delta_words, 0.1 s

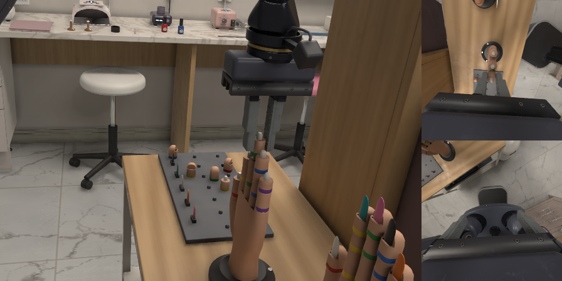R -202 50 373, 0 100 0, -18 0 -98, 110. L 90 262 594, 0 100 0, -97 0 -24, 18. Camera 493, 4 41 91, 100 -9 0

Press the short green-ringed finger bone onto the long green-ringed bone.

R right 0 tipaway 0 L down 8 away 1 close 18
